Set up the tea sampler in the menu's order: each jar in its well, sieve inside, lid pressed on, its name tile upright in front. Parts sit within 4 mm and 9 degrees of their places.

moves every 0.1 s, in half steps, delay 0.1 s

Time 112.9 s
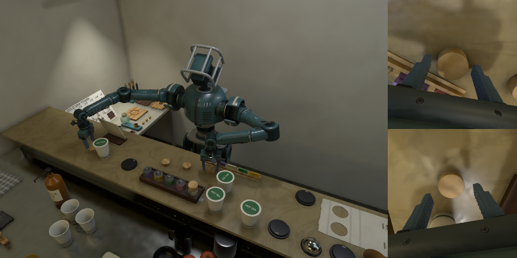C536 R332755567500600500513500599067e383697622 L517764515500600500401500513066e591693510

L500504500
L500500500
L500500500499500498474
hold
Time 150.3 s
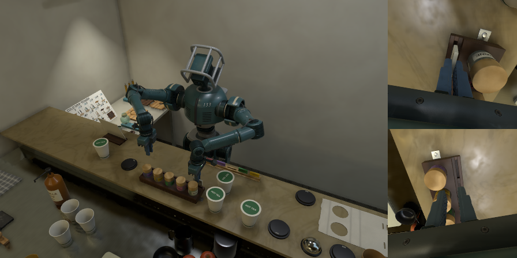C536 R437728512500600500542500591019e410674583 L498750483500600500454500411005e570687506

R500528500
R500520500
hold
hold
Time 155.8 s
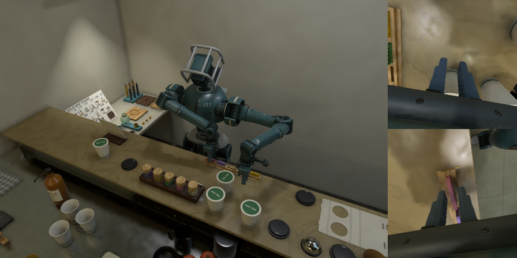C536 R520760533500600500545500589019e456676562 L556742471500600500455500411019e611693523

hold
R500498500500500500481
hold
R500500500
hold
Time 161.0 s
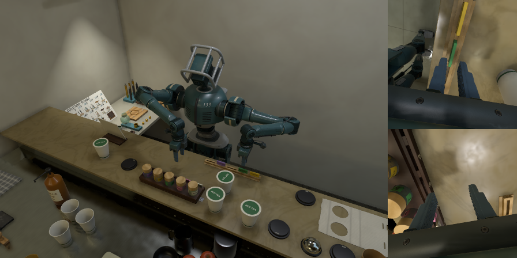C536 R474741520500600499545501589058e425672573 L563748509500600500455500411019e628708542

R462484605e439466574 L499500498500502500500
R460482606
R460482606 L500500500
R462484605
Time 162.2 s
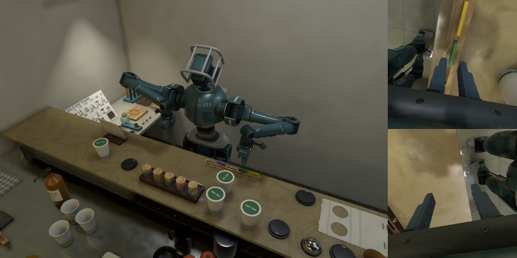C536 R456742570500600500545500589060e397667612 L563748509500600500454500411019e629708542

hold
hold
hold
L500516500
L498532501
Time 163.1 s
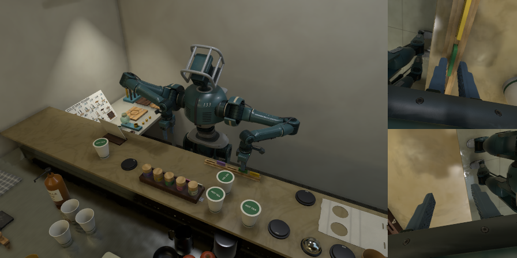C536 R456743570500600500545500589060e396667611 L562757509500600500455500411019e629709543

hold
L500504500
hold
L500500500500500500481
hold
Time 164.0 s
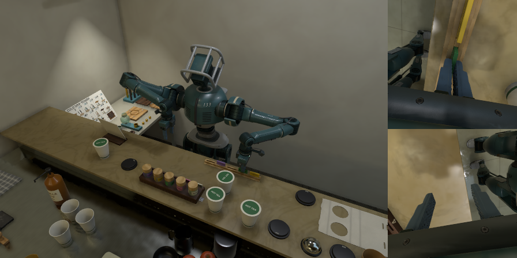C536 R456743570500600500545500589060e396667611 L562759509500600500455500411005e629709543

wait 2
L500478500
L496454500
L470438498
L440438493
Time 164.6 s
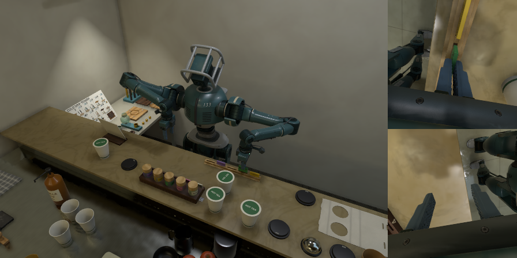C536 R456743570500600500545500589060e396667611 L562753509500600500455500411005e629709543

L413456489e444432426
L397478488e428426422
L391490489e414428425
L389494490e406438431
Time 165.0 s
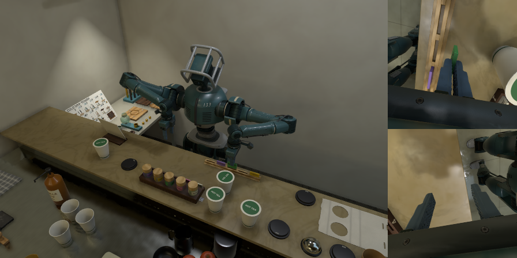C536 R456743570500600500545500589060e397667611 L543745507501600500455500411005e618696529

L388494488
L387492486
L387494486
L388494488
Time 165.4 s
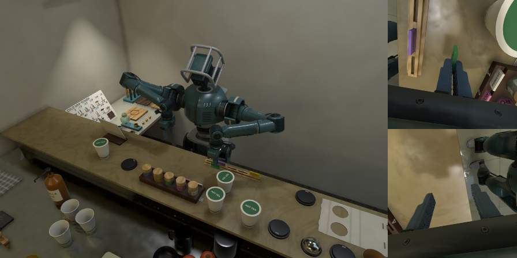C536 R456743570500600500545500589060e397667611 L520744505501600500455501411005e597685515

L388494488
L388492488e391480480
L387492486
L387492486
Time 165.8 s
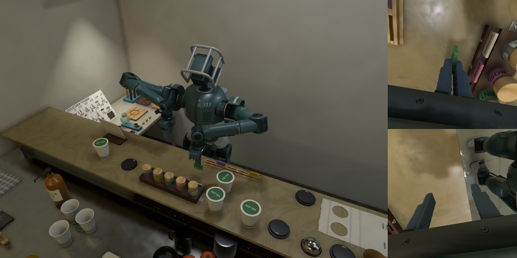C536 R456743570500600500545500589060e397667611 L497742502501600501455501411005e574680509

L390494487
L393498488
L411520490
L435542491498502501500
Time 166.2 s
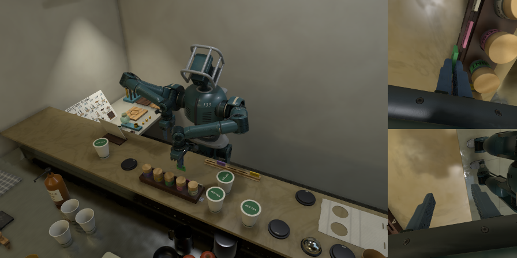C536 R456743570500600500545500589060e397667611 L474741500500600501455501411005e551680508

L465548493
L487538497
L499520498
L502508499
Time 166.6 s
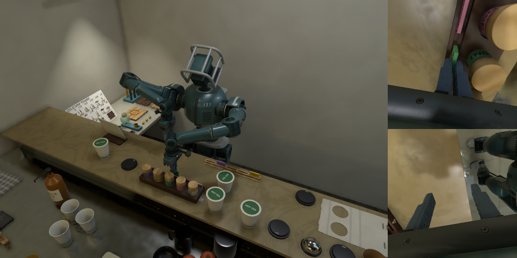C536 R456743570500600500545500589060e397667611 L467750499500600500454500411005e541685508

hold
hold
L503512501
L503524501
L500530500
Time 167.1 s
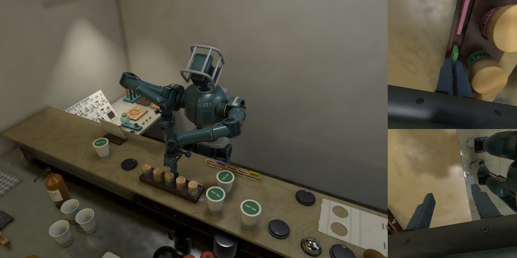C536 R456743570500600500545500589060e396667611 L467751499500600500454500411005e542686508

L500526500
L500522500e497504499
L500518500
L500510500
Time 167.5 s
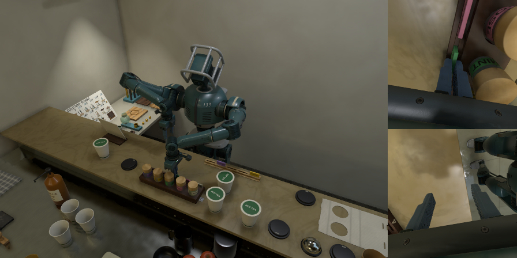C536 R456743570500600500545500589060e396667611 L468757499500600500454500411005e541688508

L500506500
hold
hold
L500502500500500500510
L500502500500500500508
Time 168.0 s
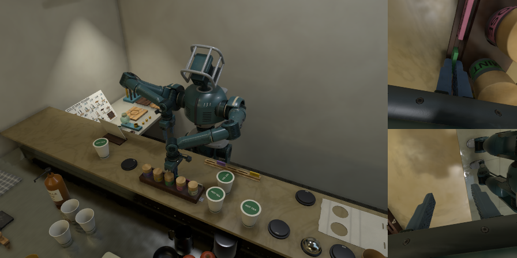C536 R456743570500600500545500589060e396667611 L467758499500600500454500411005e541689507

L500500500
hold
hold
hold
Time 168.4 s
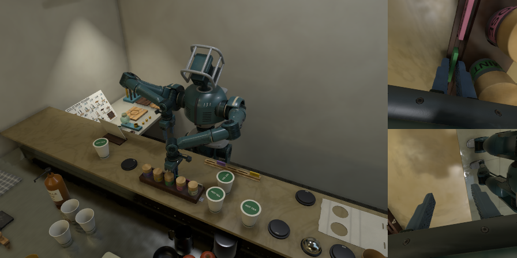C536 R456743570500600500545500589060e396667611 L467758499500600500454500411013e541689507

L500486500
L502464499
L518444500
L548436502
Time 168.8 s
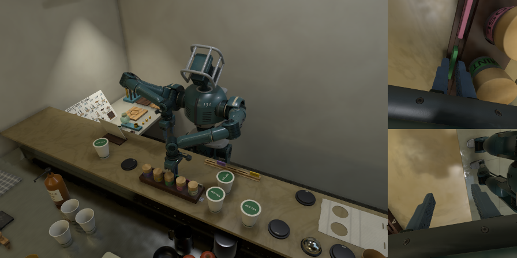C536 R456743570500600500545500589060e396667611 L468755499500600500454500411013e542687508

L580446502500498500506
L602468501
L612486503e611486501
L615494504e612492508
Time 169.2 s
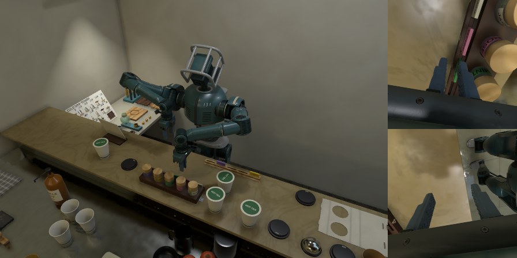C536 R456743570500600500545500589060e396667611 L482744500500600500455499411019e557681507

L615494504e611500515
L615494504e609508520
L615492504
L615492504
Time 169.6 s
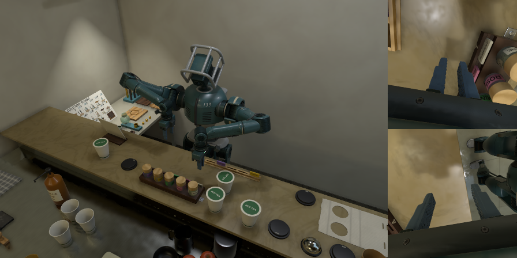C536 R456743570500600500545500589060e396667611 L506743500499600499455499411019e580681510

L615494504
L614492502
L614492502502500499500
L614492502
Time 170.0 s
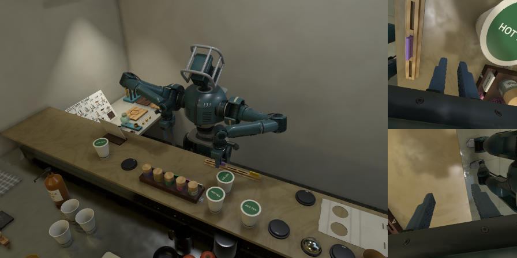C536 R456743570500600500545500589060e396667611 L529741501500600499455499411019e603687518

L614494502
L615492501
L614492502
L614492502
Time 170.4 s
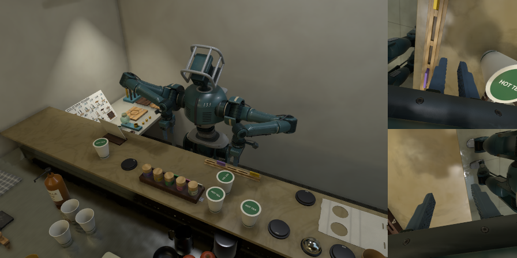C536 R456743570500600500545500589060e396667611 L553739501499600500455500411019e621699532

L602508501
L583530500
L556544500e518546543
L527544500
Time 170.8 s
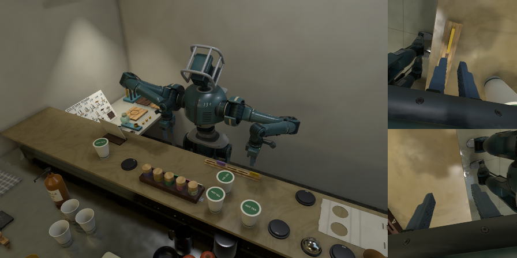C536 R456743570500600500545500589060e396667611 L574741502499600500455500411019e630711546

L506530499
hold
L500502500500498500500
hold
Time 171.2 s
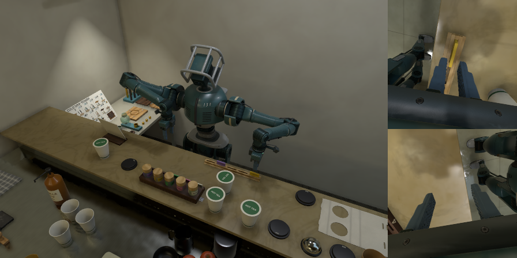C536 R456743570500600500545500589060e396667611 L577748502500600500455500411019e632715549

hold
L499514498
L499530498
L499546498
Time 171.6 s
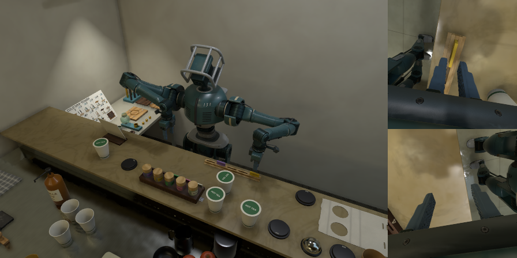C536 R456743570500600500545500589060e396667611 L577749502500600500456500410019e632715549

L499548498
L500540500
L500528500
hold
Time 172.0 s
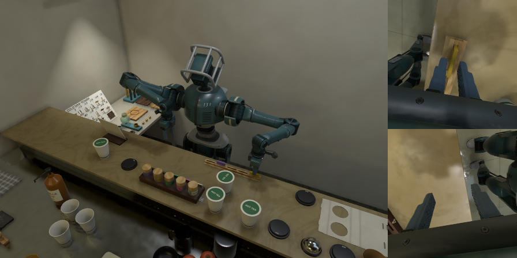C536 R456743570500600500545500589060e396667611 L577758501500600500456500410019e632715551

L500504500
hold
L500500500500502500481
hold
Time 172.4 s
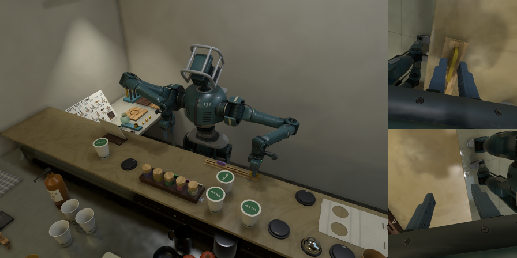C536 R456743570500600500545500589060e396667611 L577759501500600500456500410019e632716551

hold
hold
hold
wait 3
L500476500
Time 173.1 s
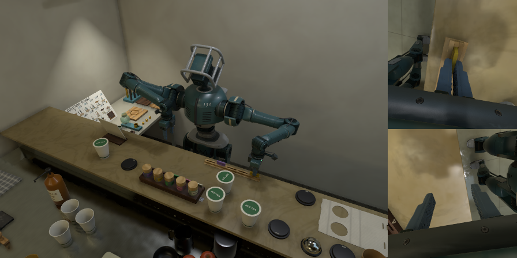C536 R456743570500600500545500589060e396667611 L577759501500600500455500411005e632716551

L494450501
L466436500
L434440503
L405460504
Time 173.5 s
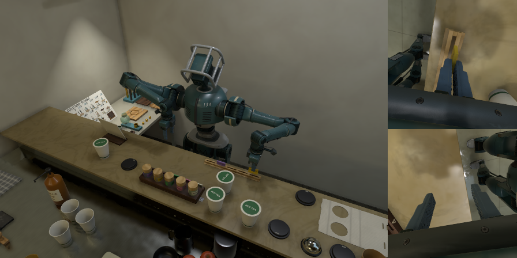C536 R456743570500600500545500589060e396667611 L573750501500600500455500411005e631713548

L390482505
L384494506e440426423
L384494506
L385492503
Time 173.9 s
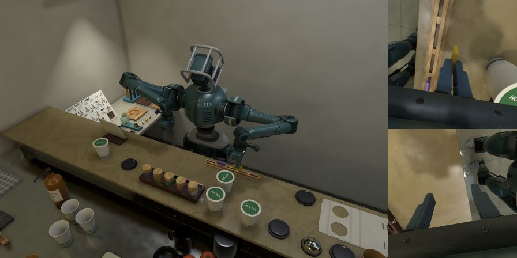C536 R456743570500600500545500589060e397667611 L550746503501600500455500411005e621699532

L383494504
L383496504
L381494505
L383494504e389458456
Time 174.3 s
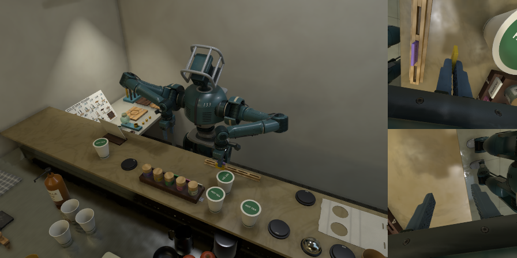C536 R456743570500600500545500589060e397667611 L526744504501600500455501411005e603687518

L382494502498500501500
L382494502
L383494504
L383494504
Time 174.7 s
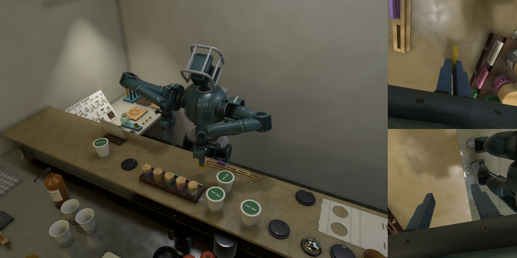C536 R456743570500600500545500589060e397667611 L501743505501600500455500411005e579679510

L382494502e384490497
L383494504e383494504
L383494504e387500511
L383494504
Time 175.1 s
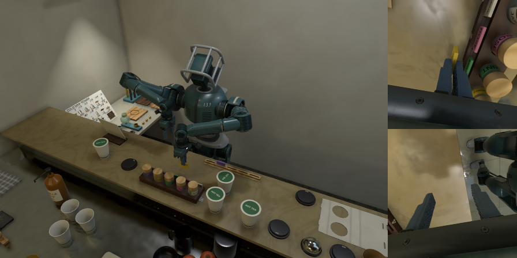C536 R456743570500600500545500589060e397667611 L477741506501600500455501411005e555678509

L386498502
L404520502
L427540502
L459548499
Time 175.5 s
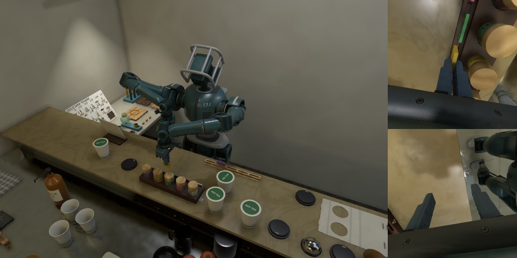C536 R456743570500600500545500589060e397667611 L455744508501600501455501411005e532681513

L485540497
L499522498
L502508499
hold
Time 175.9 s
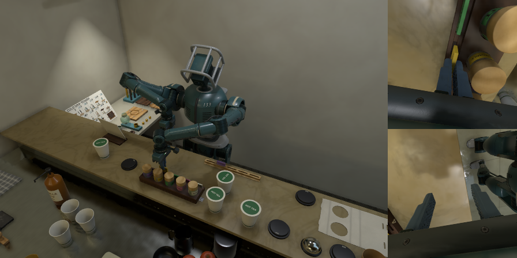C536 R456743570500600500545500589060e397667611 L452750507500600500455500411005e526686514

hold
L500512500500502500500
L500524500500504500500
L501530502
L501526502
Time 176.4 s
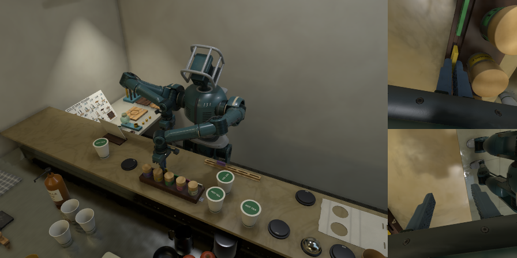C536 R456743570500600500545500589060e396667611 L452753507500600500453500412005e526687514

L500522500
L500520500
hold
L500504500
